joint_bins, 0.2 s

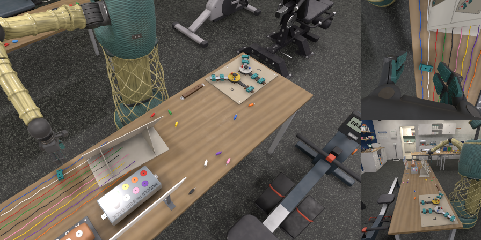R joints 131 62 22 93 -70 -60 -74, 701 -598 131, -1 1 -100, 100 -4 -1, 74. Torso joints 687. Base. Camera 1521 -316 1232, -55 26 -79, 41 91 0

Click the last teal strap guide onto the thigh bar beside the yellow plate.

110 124 135 106 136 132 103 169 128 128 128 128
